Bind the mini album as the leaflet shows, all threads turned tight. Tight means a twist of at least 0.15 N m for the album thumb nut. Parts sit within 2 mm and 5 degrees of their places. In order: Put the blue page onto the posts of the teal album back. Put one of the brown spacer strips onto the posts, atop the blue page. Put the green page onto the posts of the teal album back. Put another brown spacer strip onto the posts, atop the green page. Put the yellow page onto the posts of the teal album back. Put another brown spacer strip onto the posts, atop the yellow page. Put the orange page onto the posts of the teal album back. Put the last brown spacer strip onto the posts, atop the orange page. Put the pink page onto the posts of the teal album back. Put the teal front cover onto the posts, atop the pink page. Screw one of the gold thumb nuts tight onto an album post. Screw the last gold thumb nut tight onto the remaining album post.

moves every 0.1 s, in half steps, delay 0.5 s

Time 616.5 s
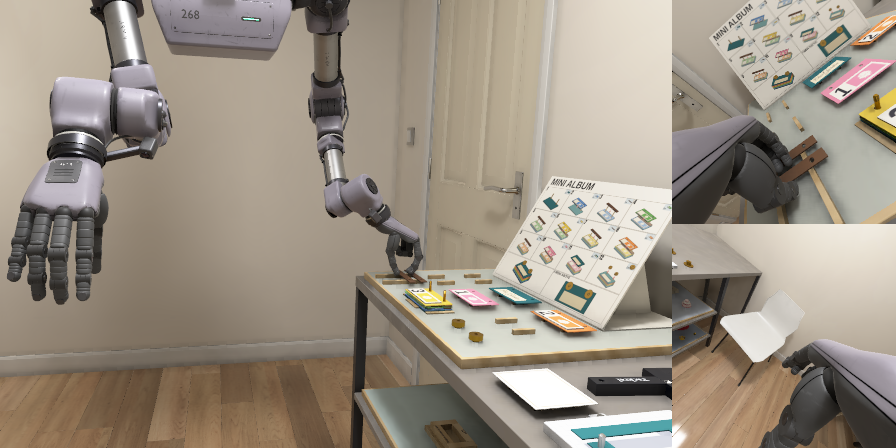C509 R425540396500600500523500403096t515488623i526605624m505606625r484606622l460602603e406491499 L540577569504600501403505478020t515471624i522436625m505436625r489460566l473462560e488476618

L510502503
L506506502
L498510499
L496508499
hold
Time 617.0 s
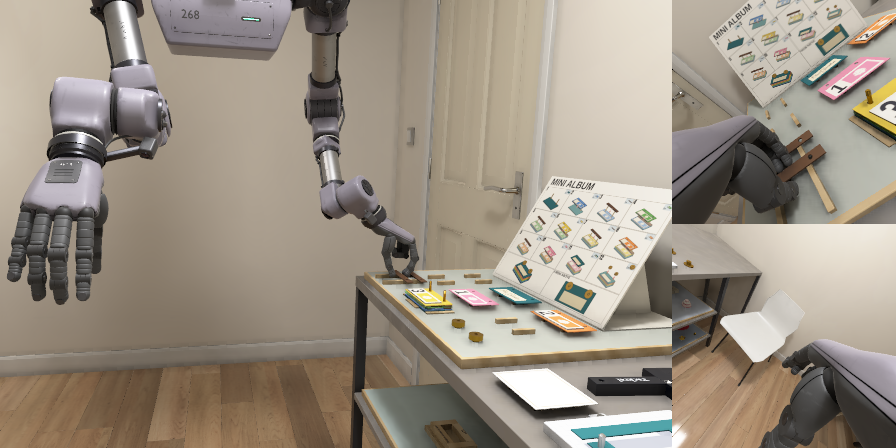C509 R425540396500600500523500403096t515488623i526605624m505606625r484606622l460602603e406491499 L538578568504600501403505478020t515471624i522436625m505436625r489460566l473462560e486477618

hold
hold
Lt500498500i500501500m500501500
Lt500495500i500504500m500504500
Lm500504500
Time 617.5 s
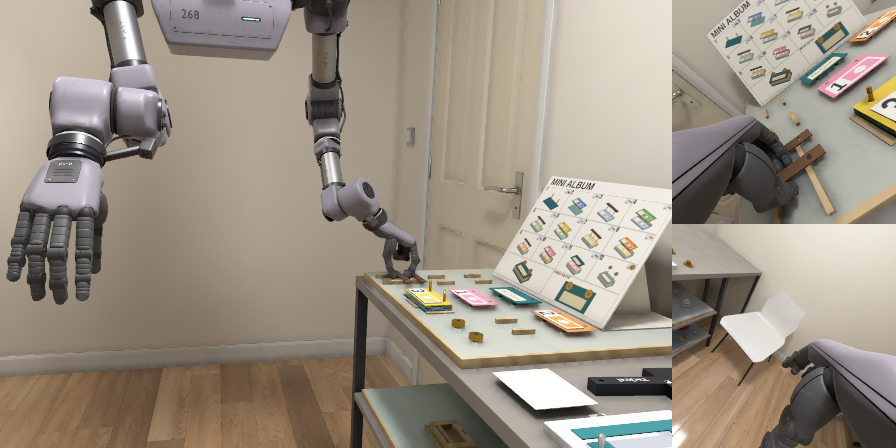C509 R425540396500600500523500403096t515488623i526605624m505606625r484606622l460602603e406491499 L539579568504600501403504478020t515471624i522436625m505436625r489460566l473462560e487478617

Lt500495500i500504500m500504500
Lt500499500i500499500m500499500
Lt501495498i500501499m500501499r500500499l500500499
Lt501493498i500503499m500503499r500500497l500500497
Lm500504499
Lr500500497
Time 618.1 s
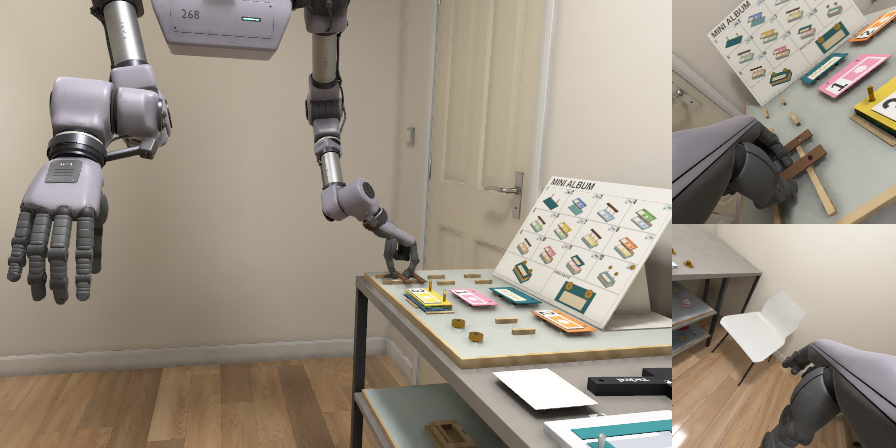C509 R425540396500600500523500403096t515488623i526605624m505606625r484606622l460602603e406491499 L539579568504600501403504478014t515467625i522439625m505439625r489460566l473462560e487477617

Li500504499r500500497l500500498
Ll500500498
L500498500r500500497l500500498
L500492500l500500498
L500480500
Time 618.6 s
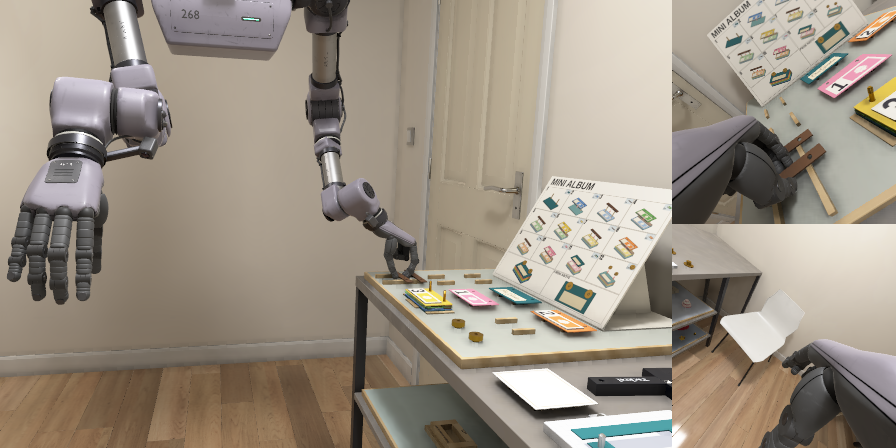C509 R425540396500600500523500403096t515488623i526605624m505606625r484606622l460602603e406491499 L539579568504600501403504478013t515466624i522438625m505439625r489460563l473462557e487477617

L501458496r500499498l500499498
L504442485
L514450457500502500500
L525464422
L533482400
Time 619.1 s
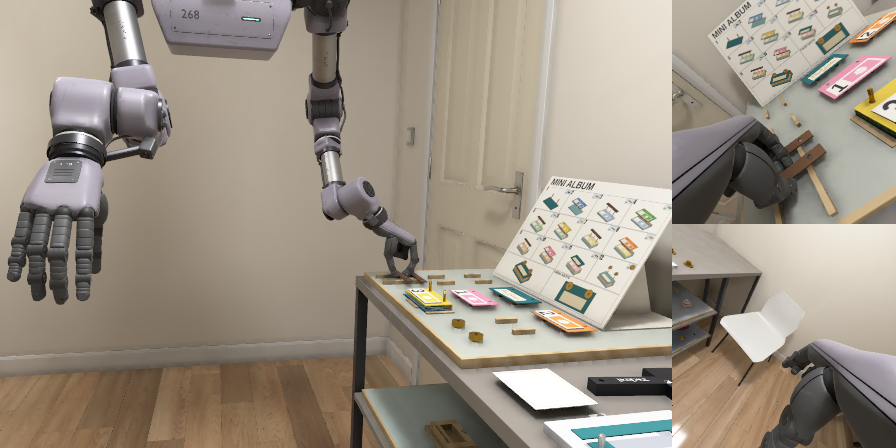C509 R425540396500600500523500403096t515488623i526605624m505606625r484606622l460602603e406491499 L539577568504600501403504478013t515466624i522439625m505439625r489460559l473462554e487477618

L534494399
L533500397500502500500
L533500397
L529502408
L526502418500502500500
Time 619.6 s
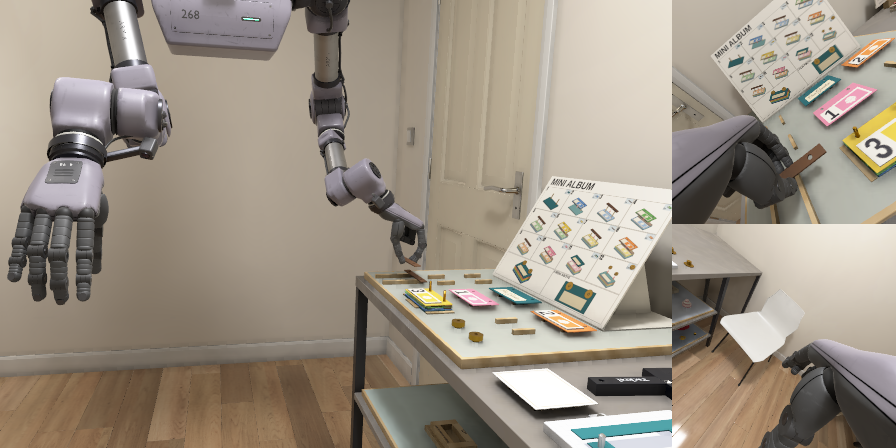C509 R425540396500600500523500403096t515488623i526605624m505606625r484606622l460602603e406491499 L543567554504600501402504479013t515466624i522439625m505439625r488459558l473461553e490479615

L520506438
L514512455
L509514476
L503514490
hold
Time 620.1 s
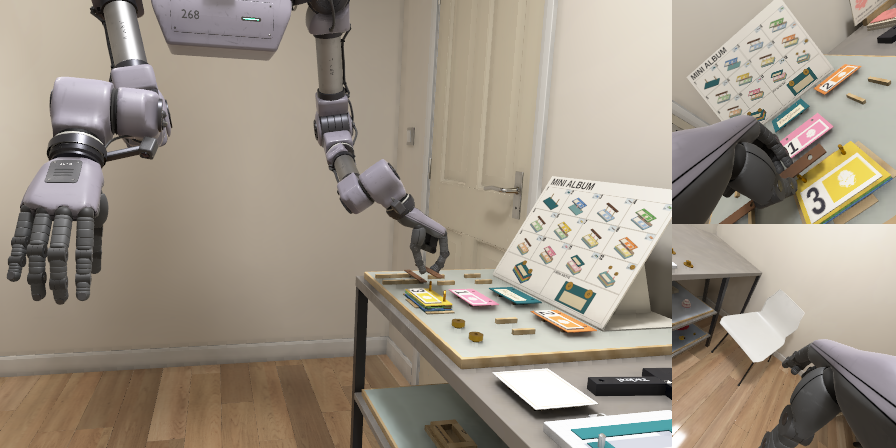C509 R425540396500600500523500403096t515488623i526605624m505606625r484606622l460602603e406491499 L551567529504600501402504480013t515466624i522439625m505439625r488459558l473461553e495492595

hold
hold
hold
hold
hold
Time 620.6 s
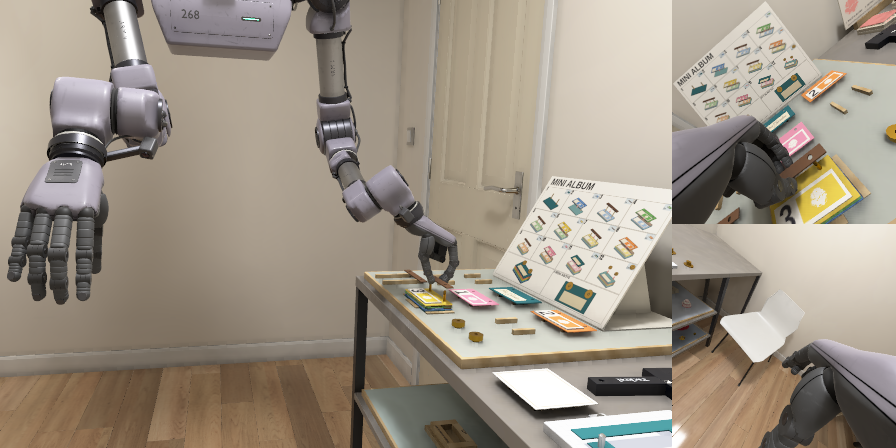C509 R425540396500600500523500403096t515488623i526605624m505606625r484606622l460602603e406491499 L553570523504600501402504480013t515466624i522439625m505439625r488459558l473461553e496495589

hold
L502502501500502500500
L502506501
L502506501500502500500
L500504500500502500500
L500506500
L500510500
L500512500
L500512500
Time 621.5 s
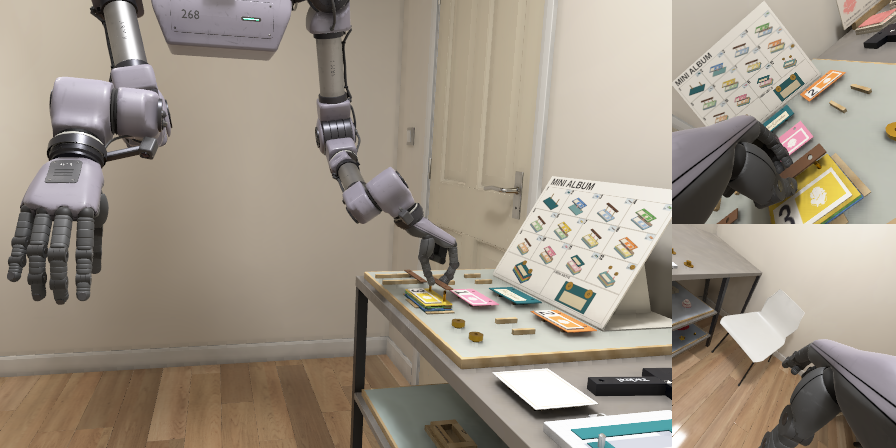C509 R425540396500600500523500403096t515488623i526605624m505606625r484606622l460602603e406491499 L553571523504600501402504481013t515466624i522439625m505439625r488459558l473461553e496495589

L500512500
L500512500
L500508500t499494498i500503499r500499499l500499499
L500506500
hold
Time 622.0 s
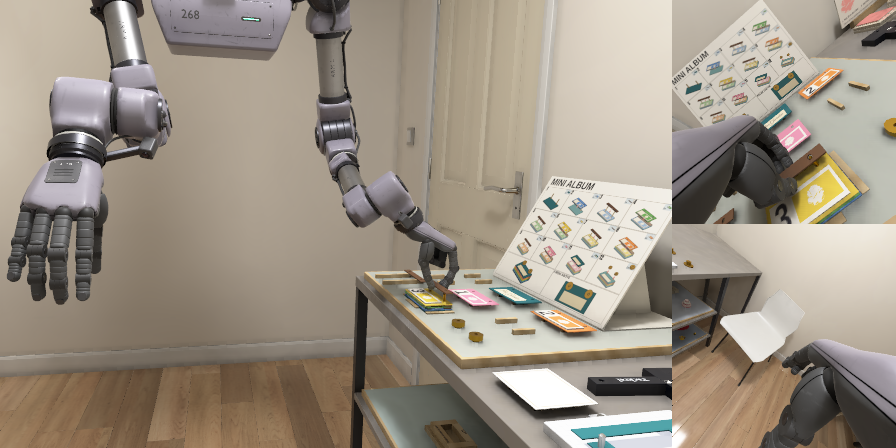C509 R425540396500600500523500403096t515488623i526605624m505606625r484606622l460602603e406491499 L553573523504600501402504482013t515466624i522439625m505439625r488459558l473461553e495496588

hold
hold
Lt501497499i500501499m500502499
Lt501500500i500499500m500501500
Lt500501500m500499500
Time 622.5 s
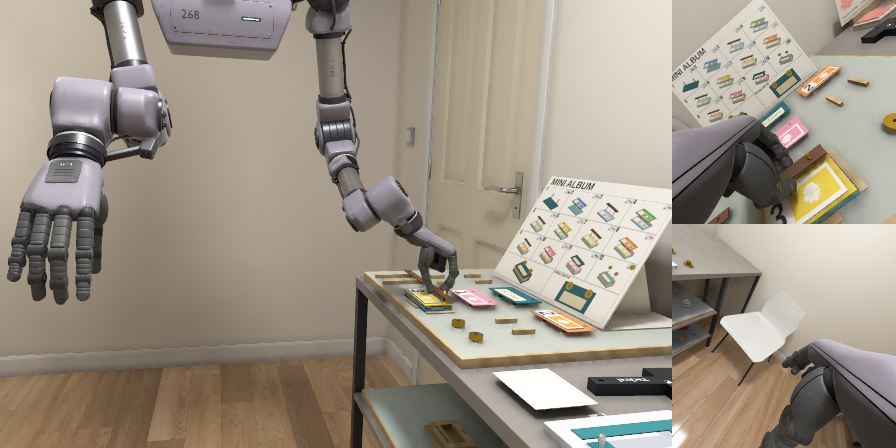C509 R425540396500600500523500403096t515488623i526605624m505606625r484606622l460602603e406491499 L553575523504600501402504482013t514466624i522439625m505439625r488458557l472461552e495496587

hold
Lt499501500i500499500m500498500
Lt500501500i500498500
Lt500504500i500496500m500496500
Lt500505500i500497500
Li500499500
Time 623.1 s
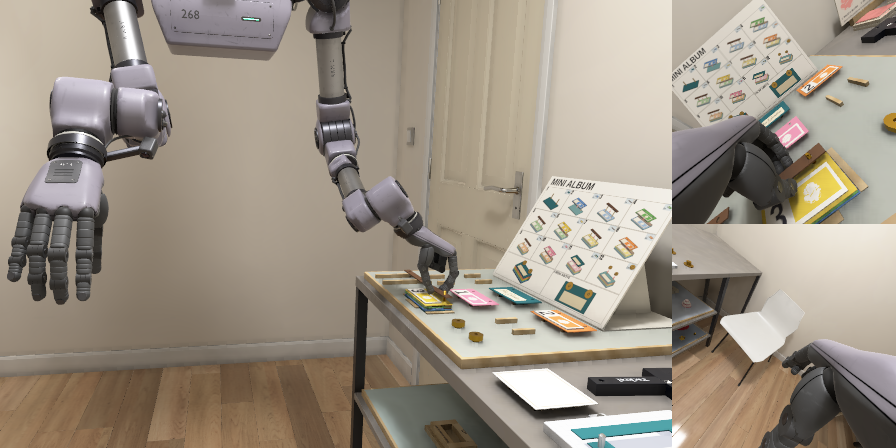C509 R425540396500600500523500403096t515488623i526605624m505606625r484606622l460602603e406491499 L553575523504600501402504482015t515468624i522438625m505438625r488458557l472461552e495496587

hold
hold
hold
L500488500t500505500i500496500m500497500r500501503l500501503
L504476498t500510500i501493500m500493500r500501505l500501505
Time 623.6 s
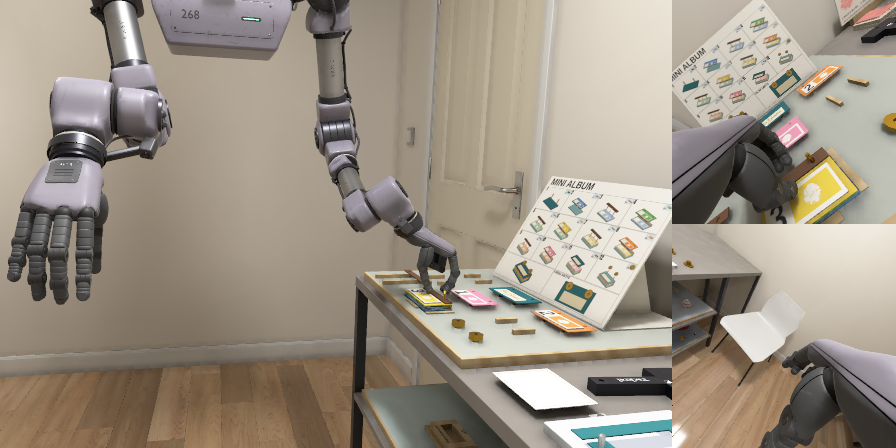C509 R425540396500600500523500403096t515488623i526605624m505606625r484606622l460602603e406491499 L553575523504600501402504482021t514471624i522434625m505435625r488458557l472461552e495496587

L520466488t501511500i501490500m500490500r500502506l500502505
L543464476t501510500i501489500m500489500r500501505l500501504
L569476461t501509500i501488500m500489500r500501504l500501503
L584492455t500510500i501489500m500489500r500500503l500500502
L589500452t500509500i501491500m500491500
L592502448500498500500
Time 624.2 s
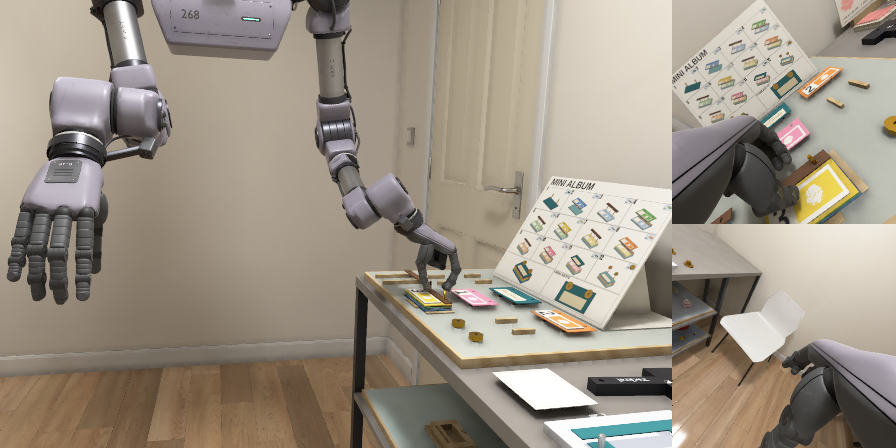C509 R425540396500600500523500403096t515488623i526605624m505606625r484606622l460602603e406491499 L553573523504600501402504482031t514477624i522431625m505431625r488459559l473461554e496496588

L589502449
L592502448499498502500
L590500450
L590500450500498500500
L582502454500498500500
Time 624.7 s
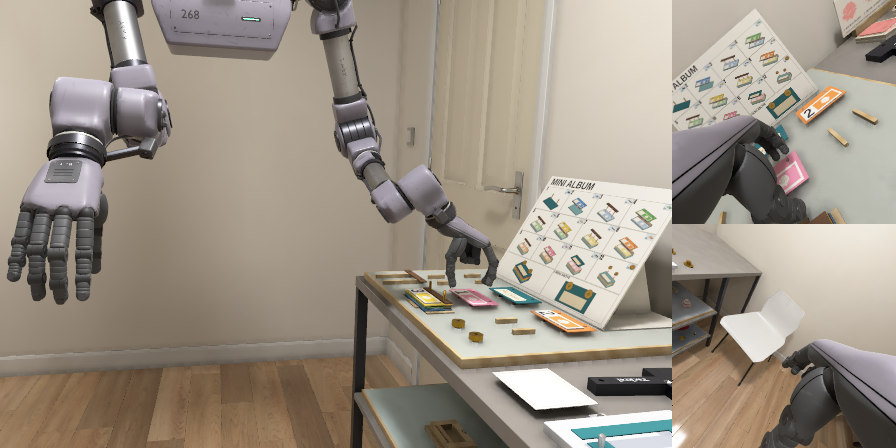C509 R425540396500600500523500403096t515488623i526605624m505606625r484606622l460602603e406491499 L573568512504600501402504482066t515493624i524413625m505413625r489460566l473463559e513496575

L573504459500498500500
L558510467
L543518476500498500500
L520520488
L504518495
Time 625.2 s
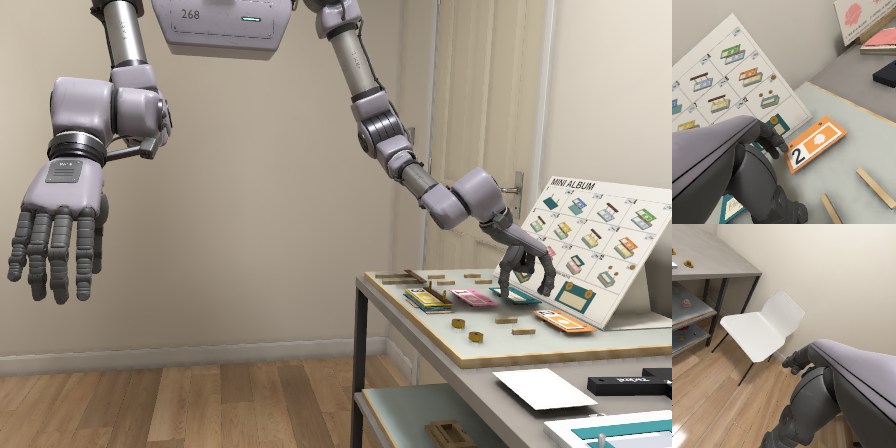C509 R425540396500600500523500403096t515488623i526605624m505606625r484606622l460602603e406491499 L596569498502600501402502480068t515495624i524412625m505412625r489460566l473462559e525493553

hold
L500504500
hold
L500500500
hold
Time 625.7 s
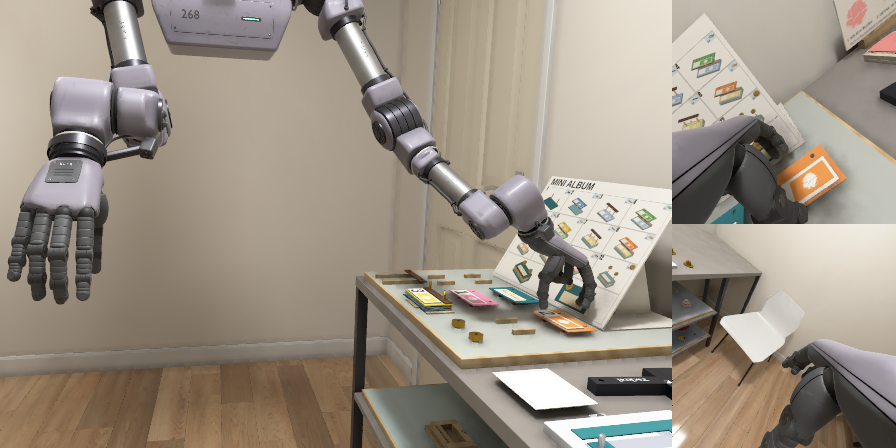C509 R425540396500600500523500403096t515488623i526605624m505606625r484606622l460602603e406491499 L607572492501600501402502479068t515495624i524412625m505412625r489460566l473462559e529489538

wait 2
L500510500
L500520500
L500524500
L500522500
L499518502
L497512500
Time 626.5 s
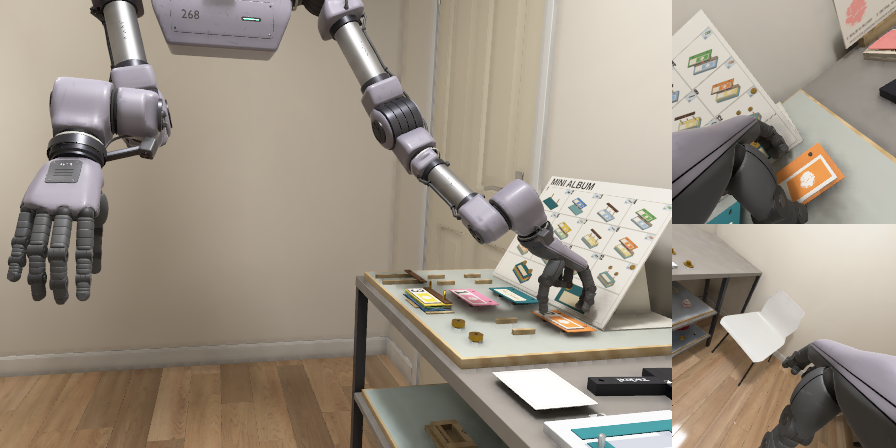C509 R425540396500600500523500403096t515488623i526605624m505606625r484606622l460602603e406491499 L607574492502600501402502479068t515495624i524412625m505412625r489460566l473462559e529489536

hold
L500502500
hold
hold
Lt500497500i500503500m500502500
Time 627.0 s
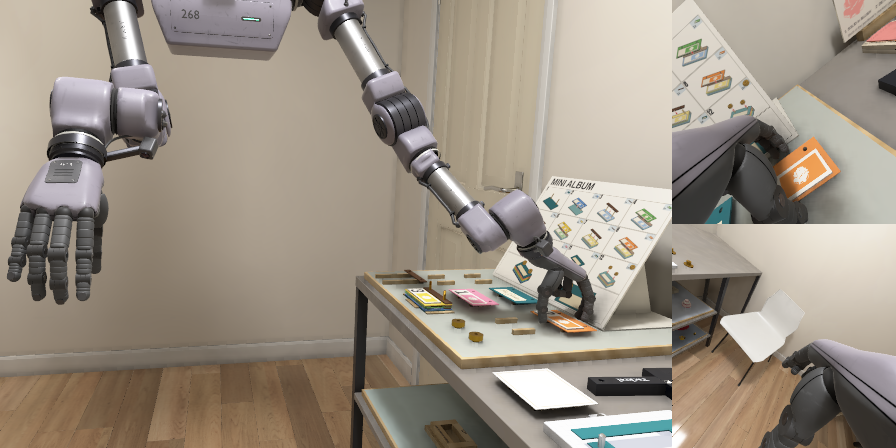C509 R425540396500600500523500403096t515488623i526605624m505606625r484606622l460602603e406491499 L607579492502600501402502479068t515495624i524412625m505412625r489460566l473462559e529487530

Lt500493500i499506500m500505500
Li499506500m500508500
Lt500494500i499506500m500505500
Lt500501500i500501500m500505500
Lt500496500i500501500m500501499
Lt500491500i500503500m500502499r500500497l500500498
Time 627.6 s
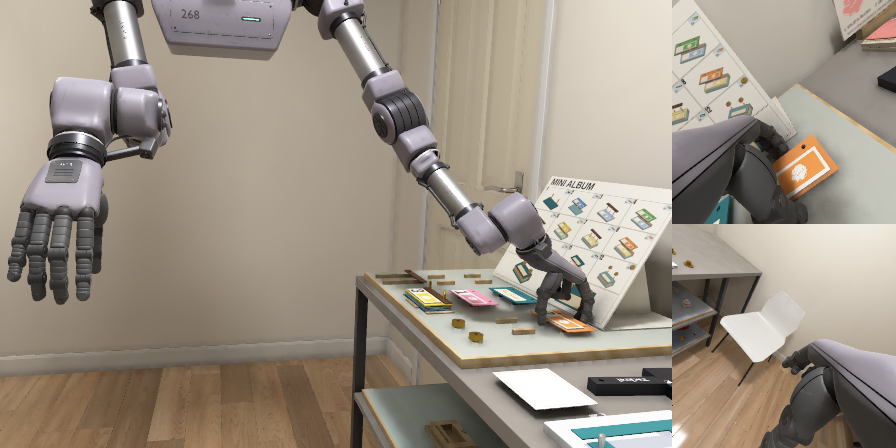C509 R425540396500600500523500403096t515488623i526605624m505606625r484606622l460602603e406491499 L607579492502600501402502479066t515494624i524413625m505412625r489460566l473462559e529486529

hold
Li500504500m500503500r500500497l500500497
Lt501493500i500505500m500504500r500500497
Ll500500498
Lr500500497l500500498
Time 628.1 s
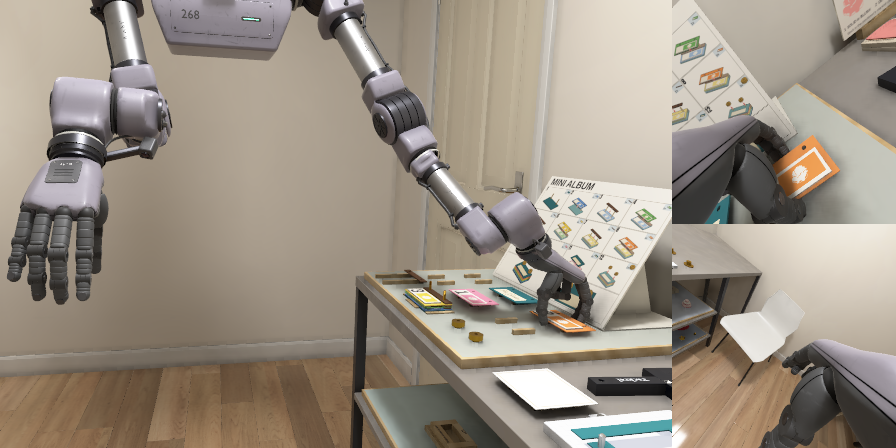C509 R425540396500600500523500403096t515488623i526605624m505606625r484606622l460602603e406491499 L607579492502600501402502479058t515491624i524418625m505418625r489460566l473462559e529486529

hold
L500498500r500499498l500499498
L503492500
L502480501
L499460502i500504500r500499499l500499499
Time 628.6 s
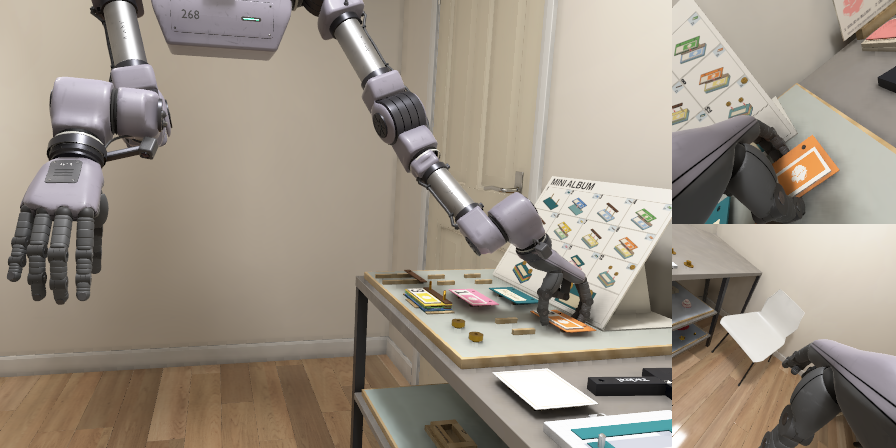C509 R425540396500600500523500403096t515488623i526605624m505606625r484606622l460602603e406491499 L607579492502600501402502479056t515489625i524418625m505418625r489460561l473462556e529486529

L489446507
L462448518
L432462532
L410482543
L406494545499498502500
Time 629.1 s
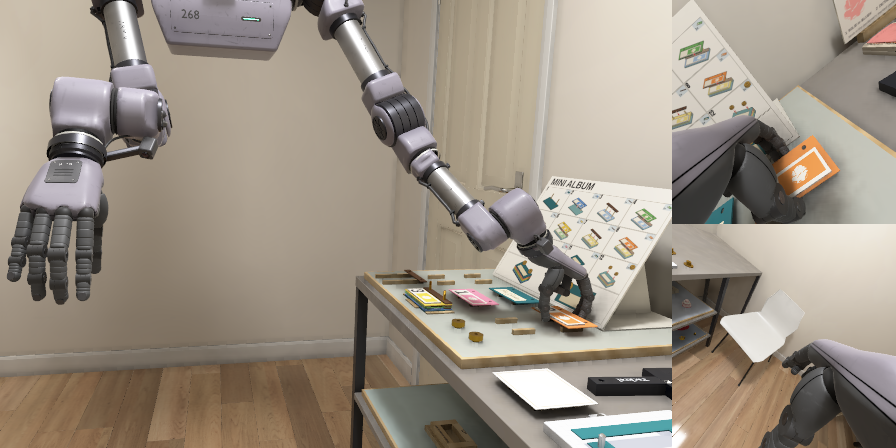C509 R425540396500600500523500403096t515488623i526605624m505606625r484606622l460602603e406491499 L607576492502600501402502478056t515489625i524418625m505418625r488459559l473462553e529488532

L408500543
L406502545
L405504546
L405502546
L406502545
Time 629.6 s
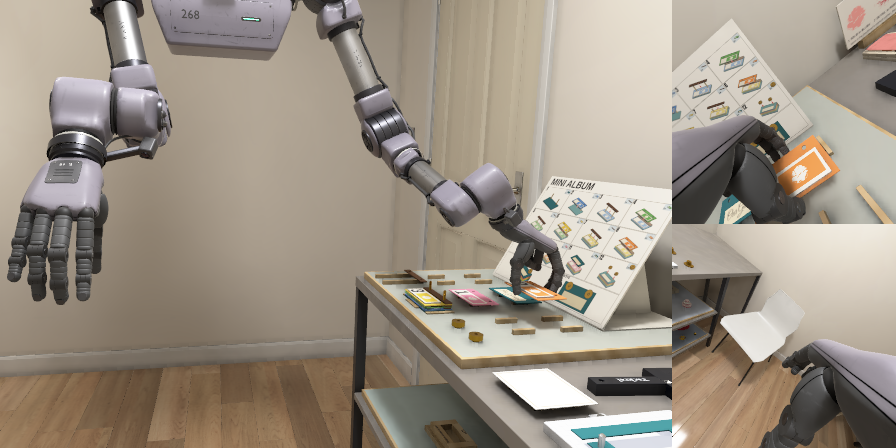C509 R425540396500600500523500403096t515488623i526605624m505606625r484606622l460602603e406491499 L590566500502600500402502478056t515489625i524418625m505418625r488458558l472461552e522495561

L406502545
L417502541
L428502534
L443508528
L458514520
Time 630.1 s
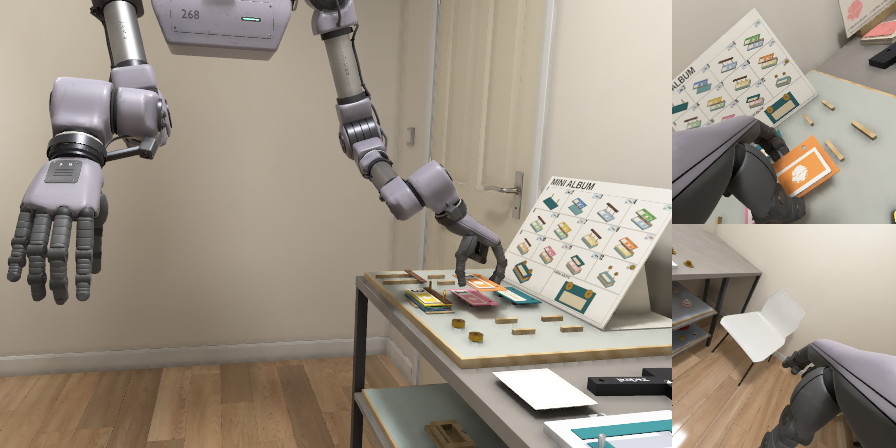C509 R425540396500600500523500403096t515488623i526605624m505606625r484606622l460602603e406491499 L566566513502600500403502478056t515489625i524418625m505418625r488458558l472461552e507497579

L478516511
L492514504
L500508500
hold
hold
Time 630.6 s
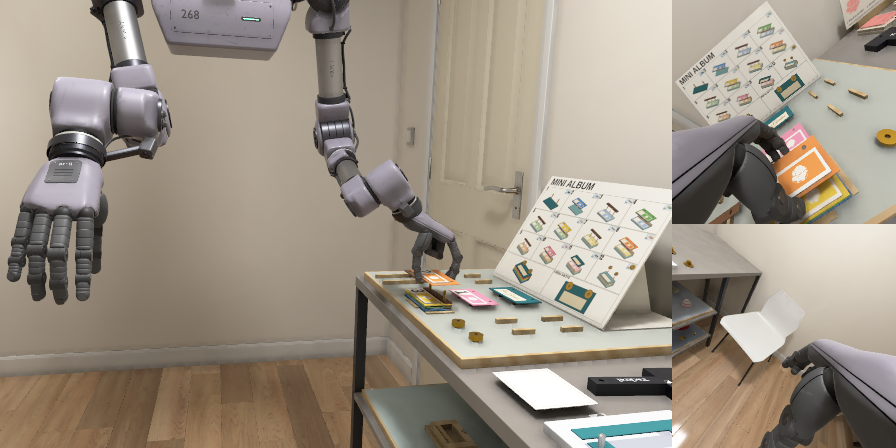C509 R425540396500600500523500403096t515488623i526605624m505606625r484606622l460602603e406491499 L549568521502600500403502478056t515489625i524418625m505418625r488458558l472461552e493496588

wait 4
L500502500
L500506500
L500506500
L500506500
L500508500
L500510500500502500500
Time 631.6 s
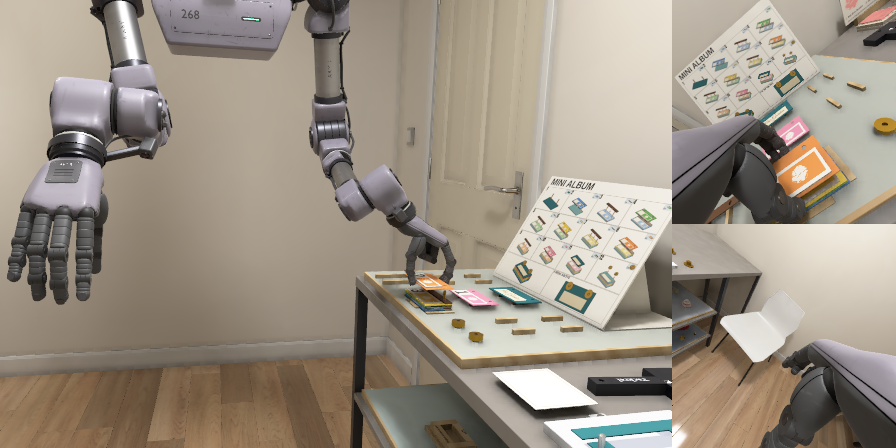C509 R425540396500600500523500403096t515488623i526605624m505606625r484606622l460602603e406491499 L548570522502600500403502478056t515489625i524418625m505418625r488458558l472461552e492496588

L500512500
L500512500
L500516500
L500518500
L500516500
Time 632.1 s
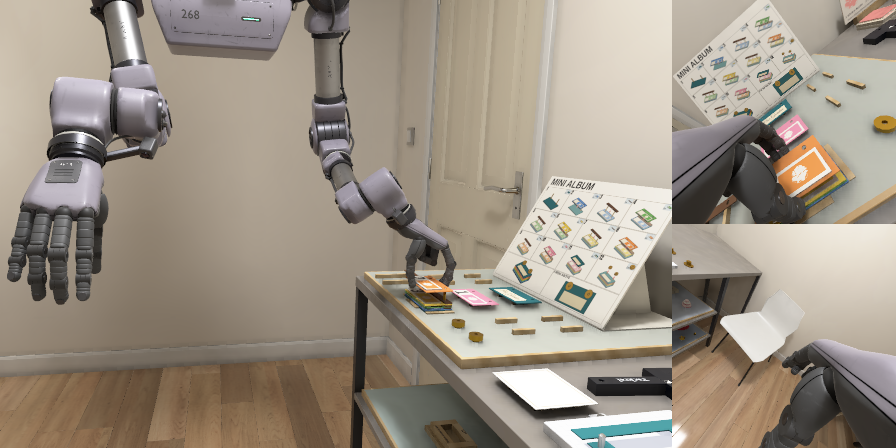C509 R425540396500600500523500403096t515488623i526605624m505606625r484606622l460602603e406491499 L548572522502600500403502478056t515489625i524418625m505418625r488458558l472461552e492496587

L500512500
hold
hold
hold
Lt500496500i500502500m500501500
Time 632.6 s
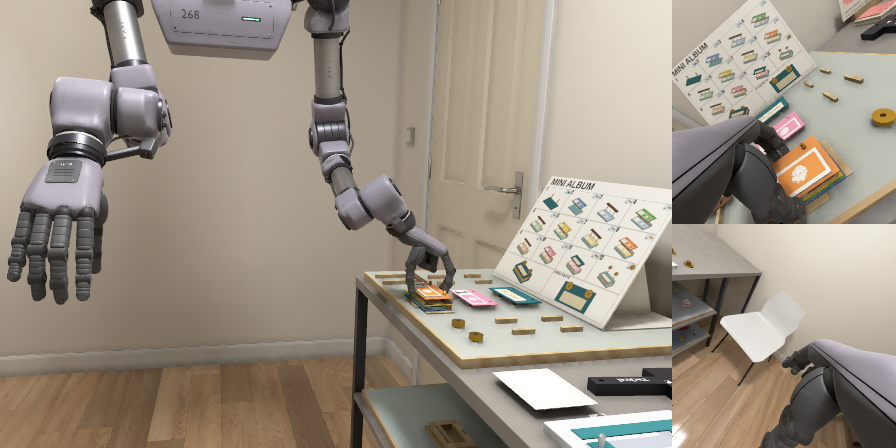C509 R425540396500600500523500403096t515488623i526605624m505606625r484606622l460602603e406491499 L548576522502600500402502479056t515489625i524418625m505418625r488458558l472461552e492497586

Lt500499500i500501500m500501500
Lt500501500i500499500m500499500
hold
Lt500501500i500498500m500498500
Lt500501500
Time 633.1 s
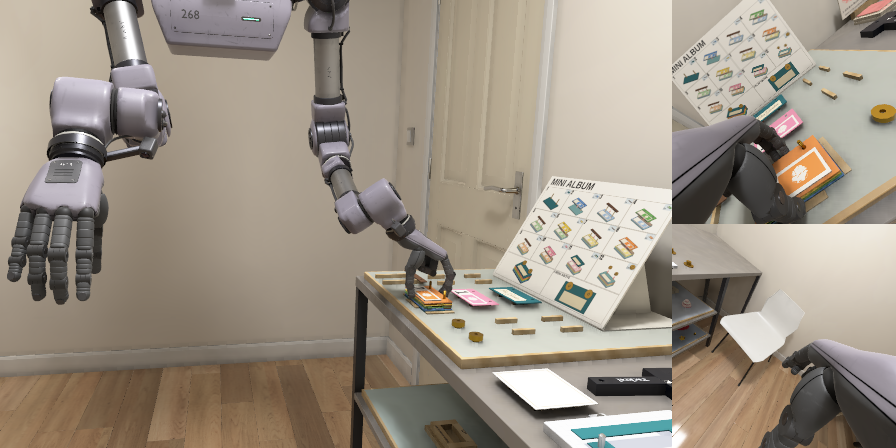C509 R425540396500600500523500403096t515488623i526605624m505606625r484606622l460602603e406491499 L548577522502600500402502479056t515489625i524418625m505418625r488458558l472461552e492497585

Lt500505500i500496500m500496500
Lt500504500i500496500m500496500r500501502l500501502
Lr500501505l500501504
Lr500501506l500501505
L500496500r500501505l500501504
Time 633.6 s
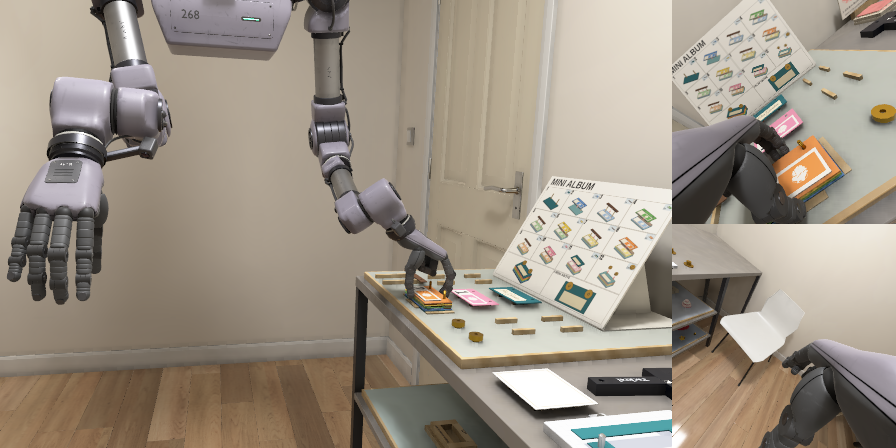C509 R425540396500600500523500403096t515488623i526605624m505606625r484606622l460602603e406491499 L548577522502600500402502479060t515491625i524416625m505416626r488458558l472461552e492497585

L500490500r500501503l500501503
L500484500r500500502
L500478500l500500501
L500480500r500500501
hold
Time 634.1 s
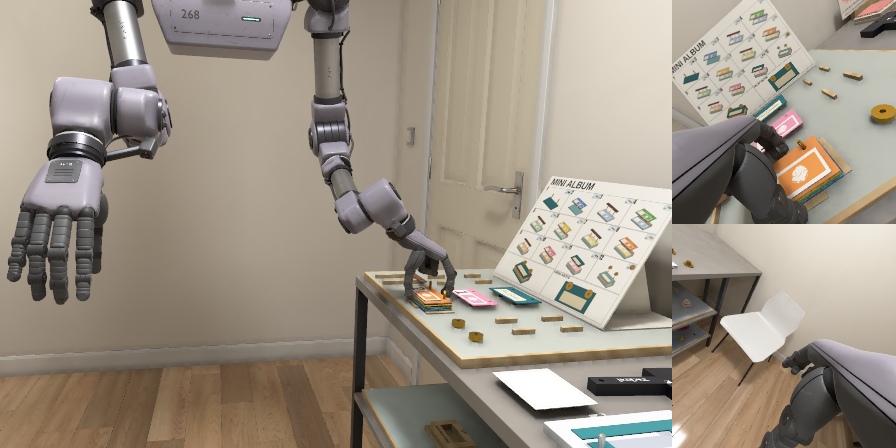C509 R425540396500600500523500403096t515488623i526605624m505606625r484606622l460602603e406491499 L548577522502600500402502479068t515495625i524412625m505412625r489460564l473462557e492497585

hold
hold
L500490503t500498500i500503500m500504500
L499478507t500494500i499507500m500507500
L500476528t500491500i499510500m500510500
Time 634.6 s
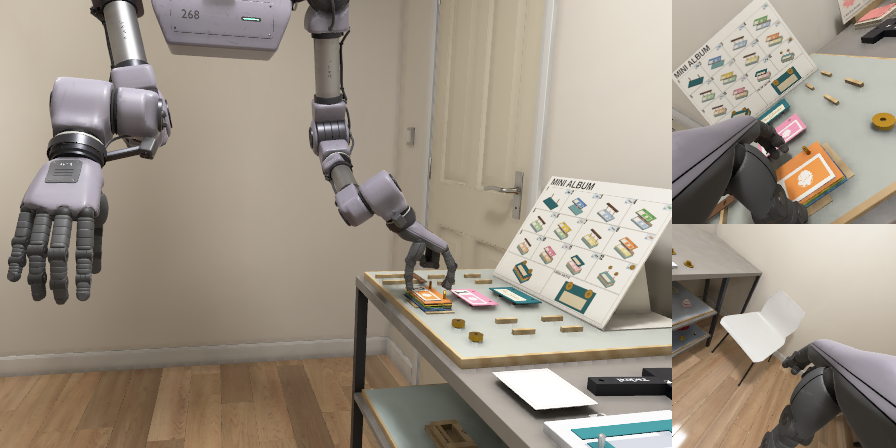C509 R425540396500600500523500403096t515488623i526605624m505606625r484606622l460602603e406491499 L548572522502600500402502479068t515495625i524412625m505412625r489460566l473463559e492496587

L500482554t500490500i499511500m500511500
L501492578t500490500i499511500m500511500
L499498590t500490500i499510500
L498502591501500498500t500490500i500505500m500505500
L498504594t500500499
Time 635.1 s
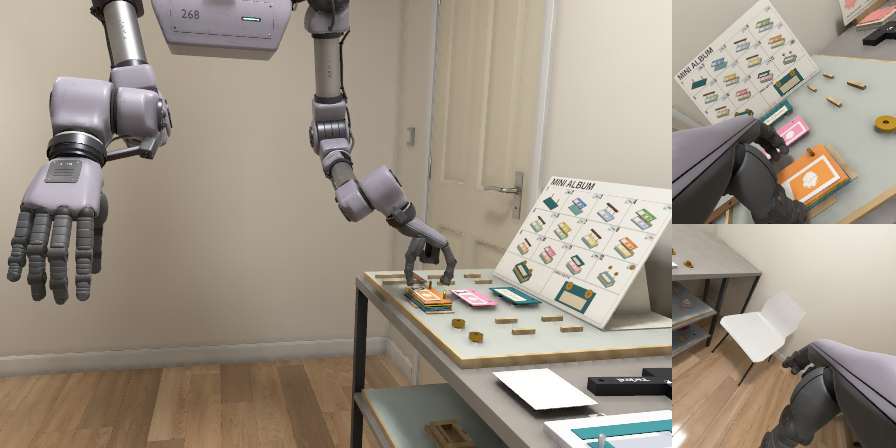C509 R425540396500600500523500403096t515488623i526605624m505606625r484606622l460602603e406491499 L548569524502600500402502479057t515490625i524419625m505419626r489460566l473463559e492495591

L499504595t501496499i500504499m500506499r500500498l500500499
L499502592500500497500t500498500i500502500m500502500r500499500l500500501
L499504587t500497500m500501500r500499500l500500501
L498506578t500494499i500503499m500502499r500500498l500500499
L500512560t500499500i500499500m500499500r500501500l500499500
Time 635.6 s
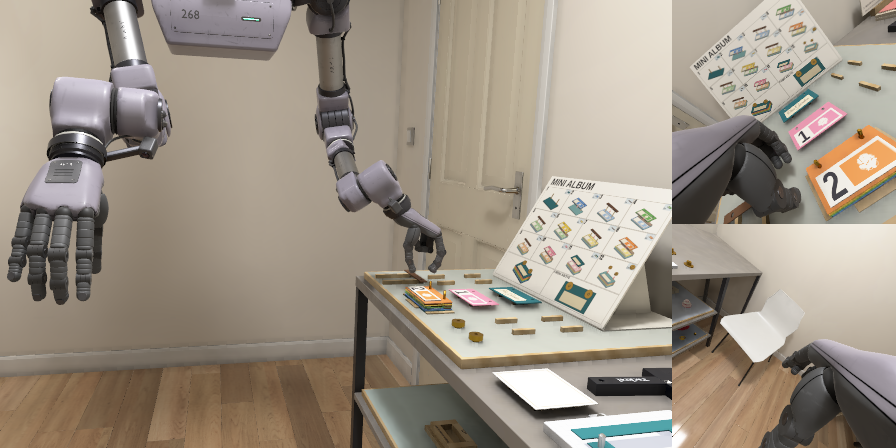C509 R425540396500600500523500403096t515488623i526605624m505606625r484606622l460602603e406491499 L548568544502600501402502479031t515477625i522431626m505430626r489460566l473463559e494487605

L500518544501500498500i500499500m500499500l500499500
L498520522r500500502l500500501
L498516506
L500510500
L500504500
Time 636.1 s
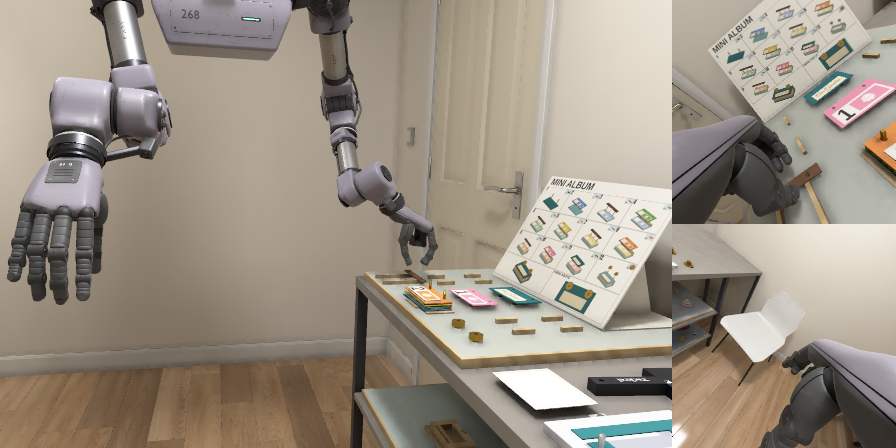C509 R425540396500600500523500403096t515488623i526605624m505606625r484606622l460602603e406491499 L548569566504600501402504479024t515473624i522434625m505434625r489459564l473463559e497473620

hold
hold
hold
hold
hold
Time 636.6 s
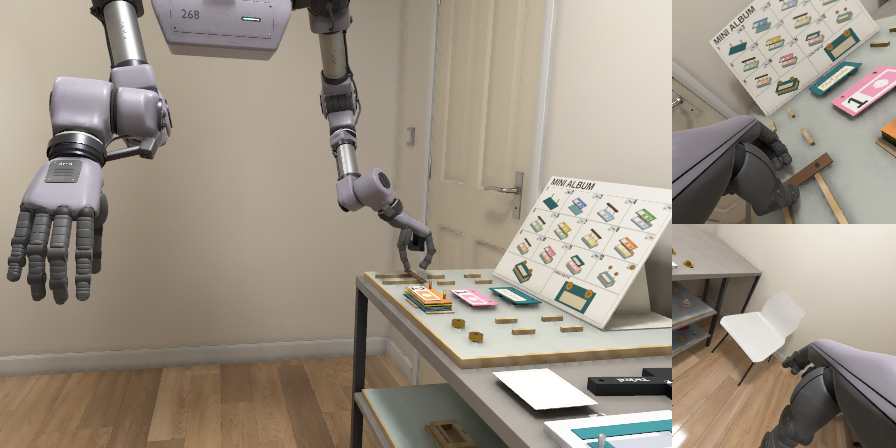C509 R425540396500600500523500403096t515488623i526605624m505606625r484606622l460602603e406491499 L548573571504600501402504479026t515474624i522433625m505432625r489460566l473462560e497473621

L500510500
L500520500
L498524499
L501520498
L501516498
L500512500
hold
L500502500
hold
